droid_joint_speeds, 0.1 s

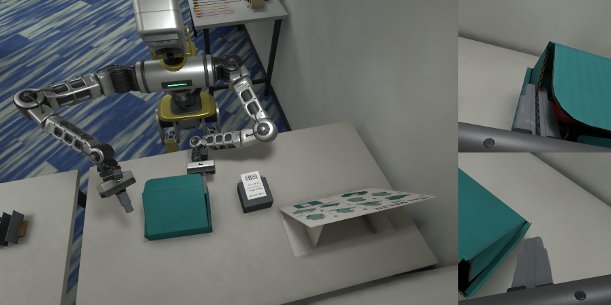R joints 114 61 -124 119 49 -38 27, 530 -207 163, 72 26 -64, 62 -65 44, 0. L joints 74 22 -115 117 -16 -101 113, 478 53 106, 99 2 -14, 2 -100 4, 2. Torso joints 419. Base. Camera 863 99 979, -53 7 -84, 14 99 0

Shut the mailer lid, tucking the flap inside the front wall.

[0.04, -0.49, 0.03, -0.62, 1.18, -0.04, -1.30, 1.00, -0.02, 0.00, -0.01, -0.02, -0.02, 0.00, 0.01, 1.00, 0.009, 0.000, 0.000, 0.00]
